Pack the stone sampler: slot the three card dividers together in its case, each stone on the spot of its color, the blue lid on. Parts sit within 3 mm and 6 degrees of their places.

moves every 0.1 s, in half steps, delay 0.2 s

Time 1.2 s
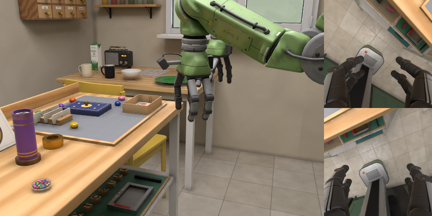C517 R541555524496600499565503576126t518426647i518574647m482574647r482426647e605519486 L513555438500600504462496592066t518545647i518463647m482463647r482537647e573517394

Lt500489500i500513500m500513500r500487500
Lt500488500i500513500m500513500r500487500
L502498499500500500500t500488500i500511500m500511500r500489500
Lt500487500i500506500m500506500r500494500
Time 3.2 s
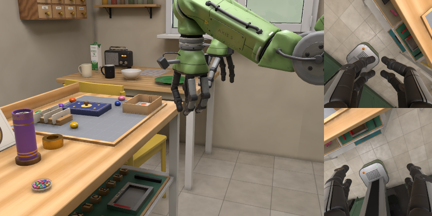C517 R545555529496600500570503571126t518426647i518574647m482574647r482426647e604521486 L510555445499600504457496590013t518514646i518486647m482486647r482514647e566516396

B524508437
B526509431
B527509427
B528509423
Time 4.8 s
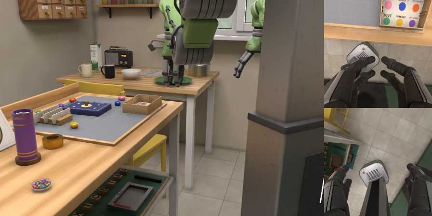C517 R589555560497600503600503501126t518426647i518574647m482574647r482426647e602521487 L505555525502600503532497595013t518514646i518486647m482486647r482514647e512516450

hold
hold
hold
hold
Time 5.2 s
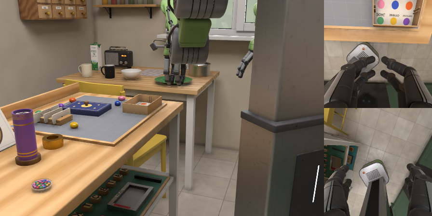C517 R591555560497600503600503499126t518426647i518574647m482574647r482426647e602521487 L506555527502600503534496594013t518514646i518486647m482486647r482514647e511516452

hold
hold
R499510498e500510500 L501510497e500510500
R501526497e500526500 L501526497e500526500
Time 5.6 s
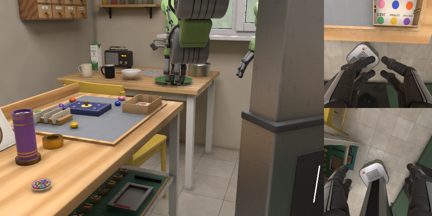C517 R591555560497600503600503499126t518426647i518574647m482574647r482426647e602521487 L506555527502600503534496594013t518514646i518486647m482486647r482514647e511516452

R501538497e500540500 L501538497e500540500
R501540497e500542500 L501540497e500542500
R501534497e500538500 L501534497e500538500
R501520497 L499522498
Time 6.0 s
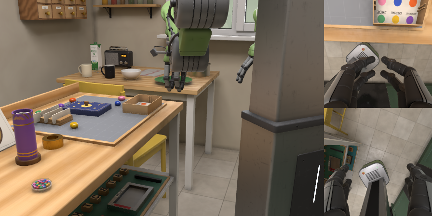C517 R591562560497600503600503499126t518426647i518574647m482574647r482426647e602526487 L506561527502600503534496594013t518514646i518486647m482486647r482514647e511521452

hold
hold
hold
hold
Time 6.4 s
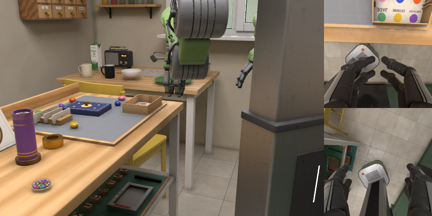C517 R591565560497600503600503499126t518426647i518574647m482574647r482426647e602532487 L506565527502600503534496594013t518514646i518486647m482486647r482514647e511527452

R500500500 L478500501500498500500
L449502502500494500500
L422502503500484500500
L404504503500474500500
L395504504499466503500
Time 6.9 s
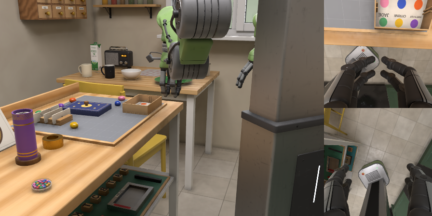C517 R591566560497600503600503499126t518426647i518574647m482574647r482426647e602532487 L499566527503600503531496595013t518514646i518486647m482486647r482514647e510526454

L394504500499462503500
L394504500499456503500
L394504497499452503500
L394502497499450503500
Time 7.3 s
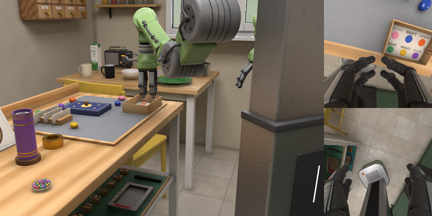C517 R591566560497600503600503499126t518426647i518574647m482574647r482426647e602532487 L476567528502600503505497600013t518514646i518486647m482486647r482514647e505527460

L395502495499448503500
L394502493498446501500
L394504493498446501500
L395502490499446503500
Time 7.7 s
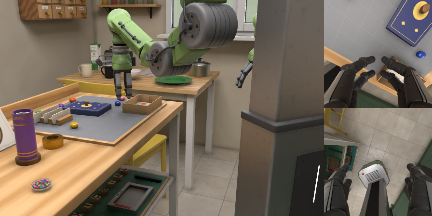C517 R591566560497600503600503499126t518426647i518574647m482574647r482426647e602532487 L453568527501600502468498595013t518514646i518486647m482486647r482514647e496526467

L396502488499446503500
L395502486499448503500
L397500485499450503500
L398500482498454501500
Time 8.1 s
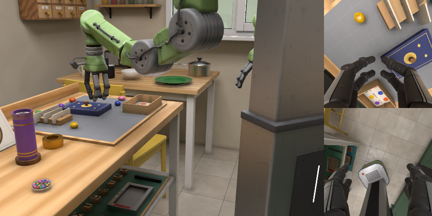C517 R591566560497600503600503499126t518426647i518574647m482574647r482426647e602532487 L430569525501600501433500574013t518514646i518486647m482486647r482514647e482525473

L397500480498456501500
L397500478499462503500
L405500478501468502500
L424498481501478502500
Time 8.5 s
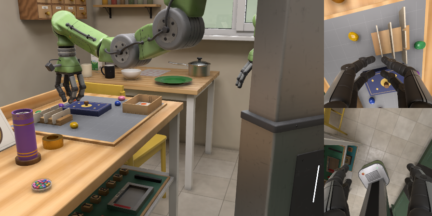C517 R591566560497600503600503499126t518426647i518574647m482574647r482426647e602532487 L407569521501600500412501548013t518514646i518486647m482486647r482514647e467520477

L447498485501488502500
L475498491501494502500
hold
R504500498 L503496501
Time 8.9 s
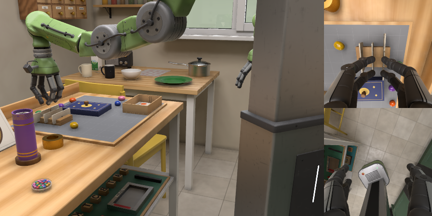C517 R590566560497600503600503499126t518426647i518574647m482574647r482426647e602532487 L392570517501600500406501535013t518514646i518486647m482486647r482514647e458515478

L503496501499500503500
hold
hold
hold
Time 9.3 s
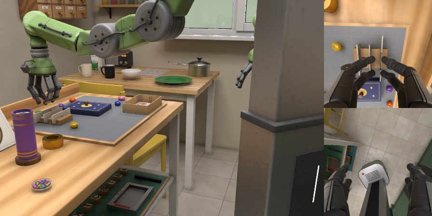C517 R591566560497600503600503499126t518426647i518574647m482574647r482426647e602532487 L392569517500600500406500534013t518514646i518486647m482486647r482514647e458515478

hold
L504498498
L506496499
hold
L504498498
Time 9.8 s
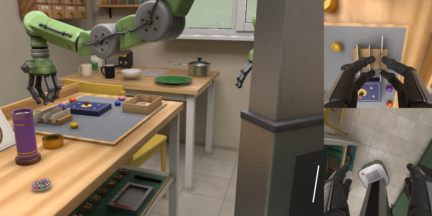C517 R590566560497600503600503499126t518426647i518574647m482574647r482426647e602532487 L392569517500600500406500535013t518514646i518486647m482486647r482514647e458516478

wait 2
L494510506
L487524509500502500500
L490532507
L496536502
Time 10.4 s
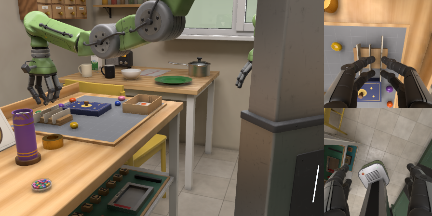C517 R591566560497600503600503499126t518426647i518574647m482574647r482426647e602532487 L391571517500600500406500535013t518514646i518486647m482486647r482514647e457515479

L502530499
L504520498
L504510498
hold
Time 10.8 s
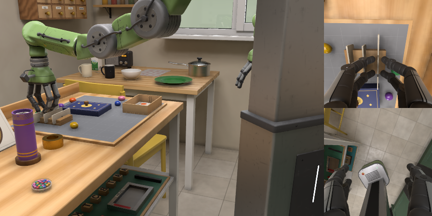C517 R590566560497600503600503499126t518426647i518574647m482574647r482426647e602532487 L390578518500600499406501535013t518514646i518486647m482486647r482514647e457516479

hold
Lm500499500
Lt500498500i500503500m500503500r500497500
L502498499t500496500i500505500m500505500r500495500
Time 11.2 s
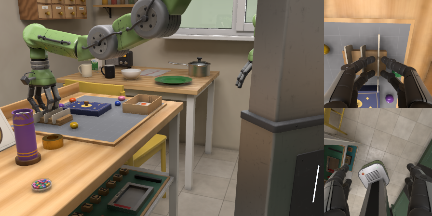C517 R590566560497600503600503499126t518426647i518574647m482574647r482426647e602532487 L390579518500600500406500535013t518514646i518486647m482486647r482514647e457516479

Lt500496500i500505500m500505500r500495500
Lt500496500i500505500m500505500r500495500
Lt500496500i500505500m500505500r500495500
Lt500496500i500505500m500505500r500498500
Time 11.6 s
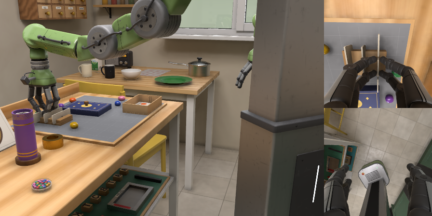C517 R590566560497600503600503499126t518426647i518574647m482574647r482426647e602532487 L390579518500600500406500535003t518510646i518491647m482491647r482509647e457516479

Lt500499500i500502499m500502499r500497499
Lt500495497i500509495m500509495r500490495
Lt500490494i500516491m500516491r500482491
Lt500487493i500520489m500520489r500479488
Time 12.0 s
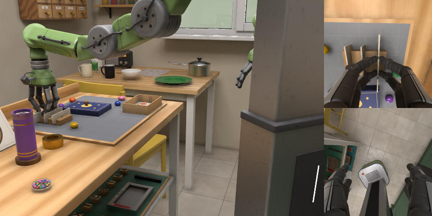C517 R591566560497600503600503499126t518426647i518574647m482574647r482426647e602532487 L390579518500600500406500535000t518508647i518493647m482493647r482508647e457516479

L502494499i500519490r500479489
L502478499m500519490
L504460500r500480490
L516438505
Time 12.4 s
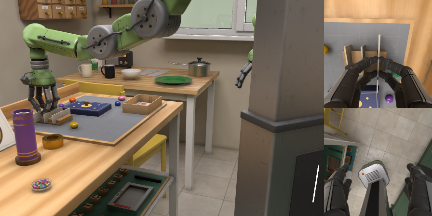C517 R590566560497600503600503499126t518426647i518574647m482574647r482426647e602532487 L390578518500600500406500535000t518507646i518494646m482493646r482507646e457516479

L533426512
L567448523
L594480536
L608498542
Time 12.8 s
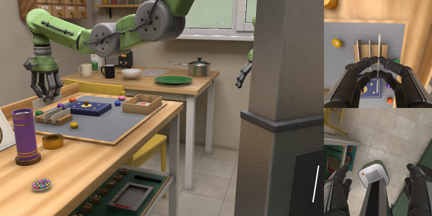C517 R590566560497600503600503499126t518426647i518574647m482574647r482426647e602532487 L397565521499600500406499535000t518507646i518494646m482493646r482507646e461516480

L608498542
L608500542
L608500542
L608500540
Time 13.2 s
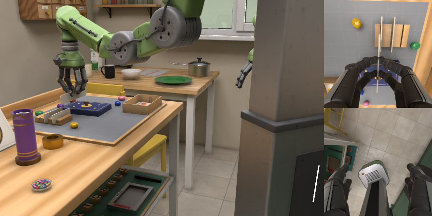C517 R591566560497600503600503499126t518426647i518574647m482574647r482426647e602532487 L419565531499600500406499535000t518507646i518494646m482493646r482507646e475522480

L608500540
L608500540
L606500541
L606498541
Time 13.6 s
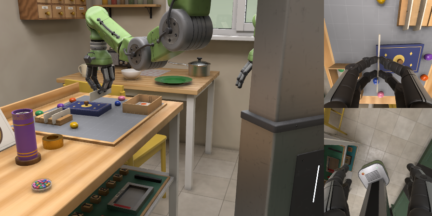C517 R591566560497600503600503499126t518426647i518574647m482574647r482426647e602532487 L442565540499600500406499535000t518507646i518494646m482493646r482507646e487525481

L605500539
L603502540
Re501502502 L597506537e532500510
L574518528e526508506
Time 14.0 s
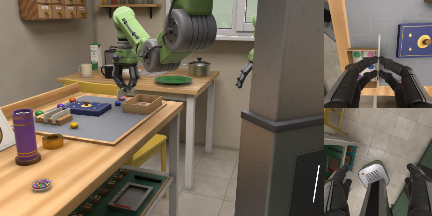C517 R591566560497600503600503499126t518426647i518574647m482574647r482426647e602532487 L465565550499600500406499535000t518507646i518494646m482493646r482507646e495527483

L547528516502500499500e515514503
L521522505
L504506500
L499500498
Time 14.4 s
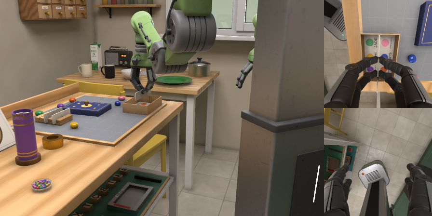C517 R591566560497600503600503499126t518426647i518574647m482574647r482426647e602532487 L477570554499600500406499535000t518507646i518494646m482493646r482507646e500529483

hold
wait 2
L499498498
L496498497
hold
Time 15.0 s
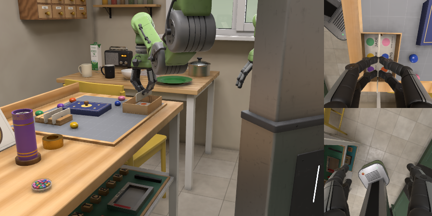C517 R591566560497600503600503499126t518426647i518574647m482574647r482426647e602532487 L477570554500600500406500535000t518507646i518494646m482493646r482507646e500529483

hold
hold
L502502499
L500504500499498498500
L498506501499496498500
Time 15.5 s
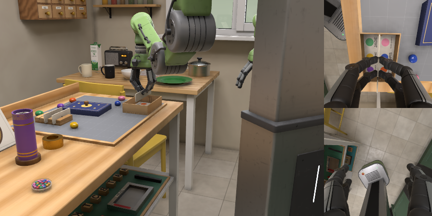C517 R591566560497600503600503499126t518426647i518574647m482574647r482426647e602532487 L476570554500600500406500535000t518507646i518494646m482493646r482507646e499529483

L497510499
L499510498
L501510497
L501510497
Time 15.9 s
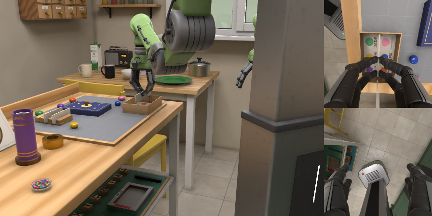C517 R591566560497600503600503499126t518426647i518574647m482574647r482426647e602532487 L476572555501600500406501534000t518507646i518494646m482493646r482507646e499530484

L501510497
L502508499
L501510497
L501512497
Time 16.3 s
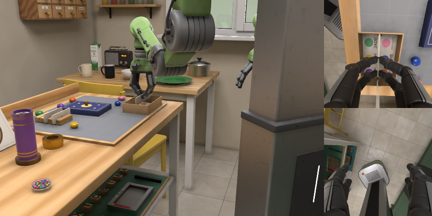C517 R591566560497600503600503499126t518426647i518574647m482574647r482426647e602532487 L476575555501600500406501534000t518507646i518494646m482494646r482507646e499531484

L501510497
L502508499
L501510497
L501510497
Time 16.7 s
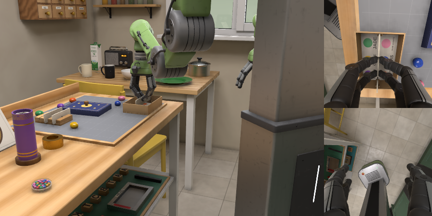C517 R591566560497600503600503499126t518426647i518574647m482574647r482426647e602532487 L476577555501600500406501534000t518507646i518494646m482493646r482507646e499532483

L499510498
L500510500
L501510497
L501506497
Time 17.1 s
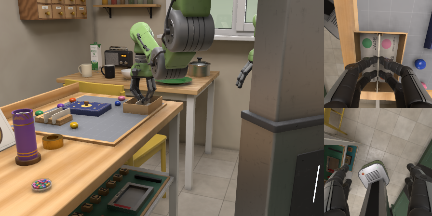C517 R591566560497600503600503499126t518426647i518574647m482574647r482426647e602532487 L476580555501600500406501534000t518507646i518494646m482493646r482507646e499533483

L499502498
hold
hold
hold
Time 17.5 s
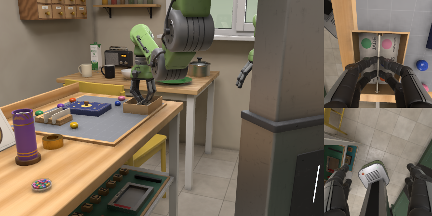C517 R591566560497600503600503499126t518426647i518574647m482574647r482426647e602532487 L476581555501600500406501534000t518507646i518494646m482493646r482507646e499533483

hold
Lt500494498i500509496m500510496r500490496
Lt500501500i500501500m500501500r500499500
Li500499500m500499500r500501500
Lt500501500i500499500m500499500r500501500
Lt500502499i500498499m500498499r500502499
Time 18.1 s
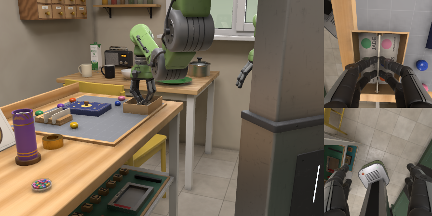C517 R591566560497600503600503499126t518426647i518574647m482574647r482426647e602532487 L476581555501600500406501534001t518509646i518492647m482492647r482509647e499533483

Lt500503500i500497500m500497500r500502500
Lt500504500i500496500m500496500r500504500
Lt500502500i500496500m500496500r500504500
Lt500501500i500497500m500497500
Lt500501501i500498500
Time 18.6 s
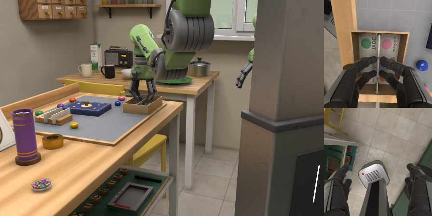C517 R591566560497600503600503499126t518426647i518574647m482574647r482426647e602532487 L476581555501600500406501534008t518513646i518489646m482489646r482512647e499533483

L501492497r500501500
L501478497i500499500
L486460491
L465446480
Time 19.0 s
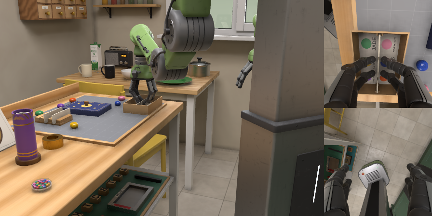C517 R591566560497600503600503499126t518426647i518574647m482574647r482426647e602532487 L476580554501600500406501534012t518514647i518487646m482486646r482514646e499532483

L437454468
L416478457
L401496451
L398500448
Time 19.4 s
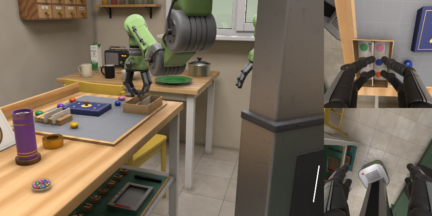C517 R591566560497600503600503499126t518426647i518574647m482574647r482426647e602532487 L466571550501600500406501534012t518514647i518486646m482486646r482514646e495529481

L398498448
L400500449499502503500
L402500448
L400500449
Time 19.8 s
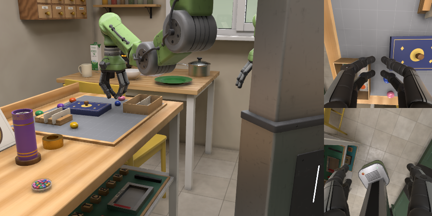C517 R591566560497600503600503499126t518426647i518574647m482574647r482426647e602532487 L444571538501600500406501534012t518514647i518486646m482486646r482514647e487527478

L400500449
L399500447
L400500449501500502500
L400498449
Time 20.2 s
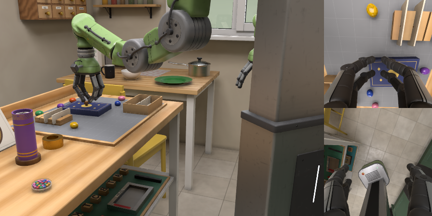C517 R591566560497600503600503499126t518426647i518574647m482574647r482426647e602532487 L422571527501600500406501535012t518514647i518486646m482486646r482514647e476524477

L414498453
L436498464
L461498478
L485496492
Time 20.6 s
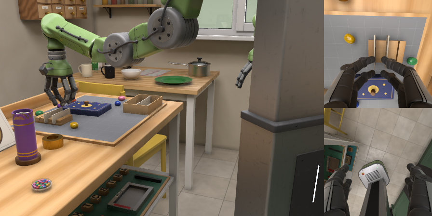C517 R590566560497600503600503499126t518426647i518574647m482574647r482426647e602532487 L402572517501600500406501535012t518514647i518486646m482486646r482514647e465520476

hold
hold
hold
L504498498
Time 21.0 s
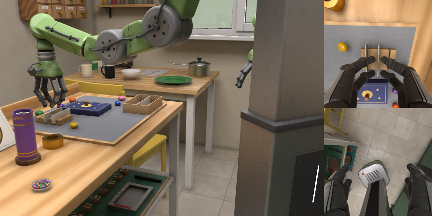C517 R590566560497600503600503499126t518426647i518574647m482574647r482426647e602532487 L398571515500600500406500535012t518514647i518486646m482486646r482514647e463519476

L502502499
L502518499
L502534499500502500500
L502534499
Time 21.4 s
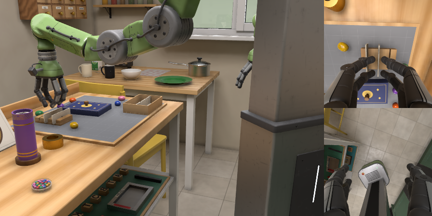C517 R590566560497600503600503499126t518426647i518574647m482574647r482426647e602532487 L398572515500600500406500535012t518514647i518486646m482486646r482514647e464520476

L502526499
L502514499
hold
hold
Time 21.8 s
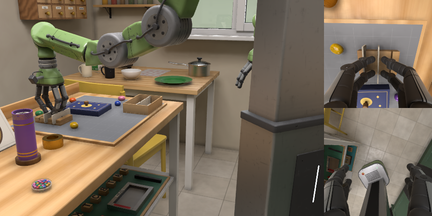C517 R590566560497600503600503499126t518426647i518574647m482574647r482426647e602532487 L398579515500600500406500535012t518514647i518486646m482486646r482514647e464522476

L504498498
Lt500497500i500502500m500502500r500497500
Lt500495500i500504500m500505500r500495500
Lt500495500
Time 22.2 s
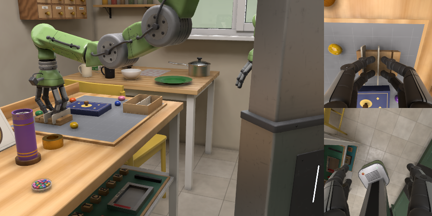C517 R591566560497600503600503499126t518426647i518574647m482574647r482426647e602532487 L398579515500600500406500535012t518514647i518486646m482486646r482514647e464522476

Lt500495500i500504500m500505500r500495500
Lt500495500i500504500m500505500r500495500
Lt500498500i500504500m500505500r500495500
Lt500498499i500501500m500502499r500498499
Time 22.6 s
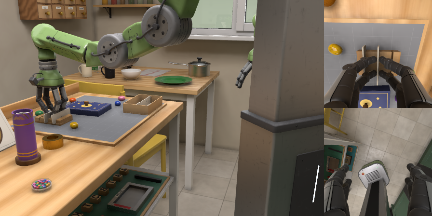C517 R590566560497600503600503499126t518426647i518574647m482574647r482426647e602532487 L398579515500600500406500535002t518508647i518490646m482491647r482509647e464522476

Lt500493496i500508496m500509495r500491495
Lt500488494i500515492m500516491r500484491
Lt500486493i500519490m500520489r500480490
L502494499r500481490
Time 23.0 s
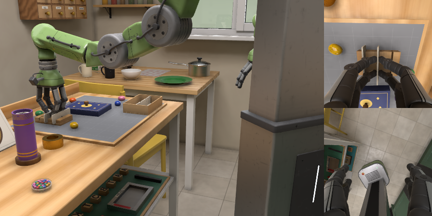C517 R590566560497600503600503499126t518426647i518574647m482574647r482426647e602532487 L398579515500600500406500535000t518507646i518492646m482492646r482507646e464522476

L502482499
L504466498
L509442500500494500500
L519428506500486500500
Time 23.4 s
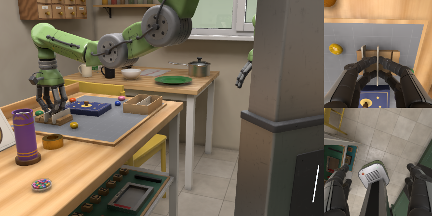C517 R590566560497600503600503499126t518426647i518574647m482574647r482426647e602532487 L398577515500600500406500535000t518506646i518492646m482493646r482506646e464521476

L550446521500474500500
L581474534500460500500
L596490540500450500500
L599496540499444498500
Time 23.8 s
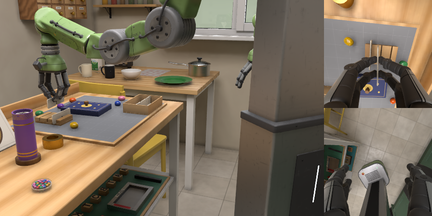C517 R590566560497600503600503499126t518426647i518574647m482574647r482426647e602532487 L405566518500600500402500521000t518506646i518492646m482493646r482506646e470521476

L599500540499440498500
L596500540499438498500
Re501502502 L596500540501436497500e547504502
L595500538501434497500
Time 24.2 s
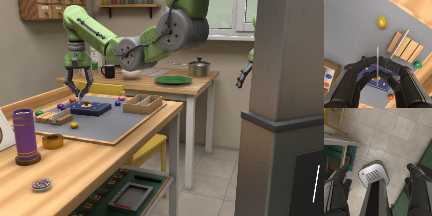C517 R591566560497600503600503499126t518426647i518574647m482574647r482426647e602532487 L426565527499600500402499479000t518506646i518492646m482493646r482506646e481526477

L595500538499436498500
L596500540499438498500
L596500540500440500500
L596500540502442499500
